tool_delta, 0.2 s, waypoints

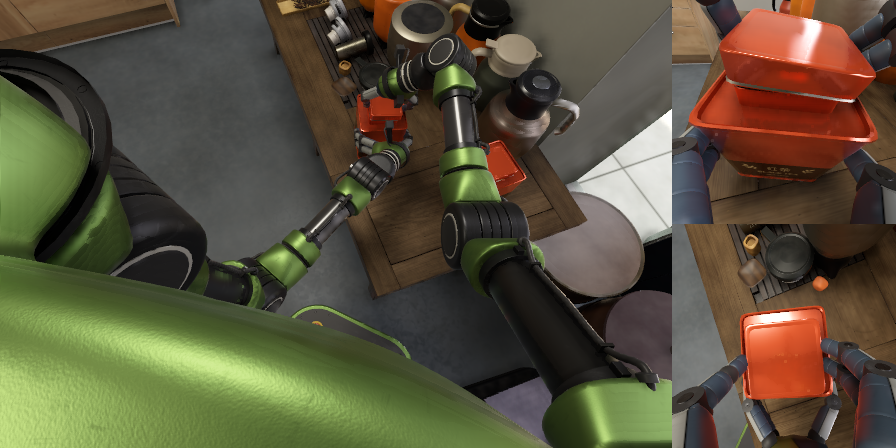R 123 687 599, -9 92 38, 100 7 7, 75, tips 0 -46 145, 12 46 146, -12 47 146. L 124 772 567, -7 50 86, 100 0 8, 113, tips 0 64 146, 12 -67 146, -12 -66 147. Camera 857, 0 93 37, 100 0 0

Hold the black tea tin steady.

R502494508500500500485t500534493i500471496m500471496 L501500499499500499485t500467502i500530504m500529503
